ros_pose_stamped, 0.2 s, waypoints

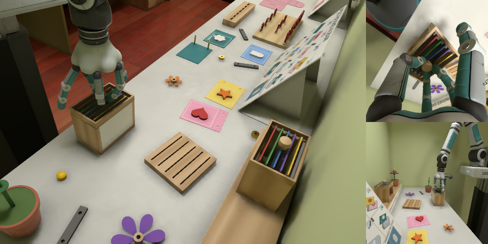R 394 146 137, 3 -2 -100, 100 5 3, 18, tips 0 -18 146, 89 -29 145, 10 14 146, -10 13 146, -89 -29 145. Camera 879 -114 593, -46 54 -70, 69 71 10
pose: {position: {x: 0.3943, y: 0.1456, z: 0.1366}, orientation: {x: 0.690, y: 0.724, z: 0.006, w: 0.018}}
gripper: {position: 0.0183}
thumb: {thumb_x: 0.0000, thumb_y: -0.0177, thumb_z: 0.1458}
index: {index_x: 0.0894, index_y: -0.0285, index_z: 0.1451}
middle: {middle_x: 0.0103, middle_y: 0.0137, middle_z: 0.1464}
ring: {ring_x: -0.0103, ring_y: 0.0129, ring_z: 0.1463}
little: {little_x: -0.0892, little_y: -0.0291, little_z: 0.1449}

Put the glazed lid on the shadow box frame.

pose: {position: {x: 0.3945, y: 0.1447, z: 0.1356}, orientation: {x: 0.690, y: 0.723, z: 0.002, w: 0.016}}
gripper: {position: 0.0170}
thumb: {thumb_x: 0.0000, thumb_y: -0.0188, thumb_z: 0.1458}
index: {index_x: 0.0893, index_y: -0.0284, index_z: 0.1452}
middle: {middle_x: 0.0102, middle_y: 0.0148, middle_z: 0.1464}
ring: {ring_x: -0.0104, ring_y: 0.0140, ring_z: 0.1463}
little: {little_x: -0.0896, little_y: -0.0292, little_z: 0.1449}
